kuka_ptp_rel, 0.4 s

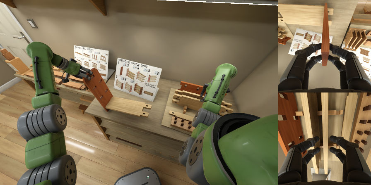R joints 52 20 52 42 56 -142 -137, 414 -624 951, 6 -5 -100, -77 63 -8, 26, tips 19 -21 146, 18 21 146, -18 22 147, -18 -21 147. L joints 5 43 56 17 73 -123 -78, 713 121 1113, 27 -48 -84, 61 76 -24, 9, tips 18 14 146, 18 -12 146, -18 -12 146, -18 13 146. Torso joints 700. Base. Head -18 48. Camera 108 -27 1546, 64 -21 -74, -31 -95 0

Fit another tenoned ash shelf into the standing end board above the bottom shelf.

R: PTP_REL {A1 -0.08, A2 -0.46, A3 -4.44, A4 2.05, A5 -3.73, A6 5.06, A7 -3.20}
R: GRIP(26.6)
L: GRIP(0.0)
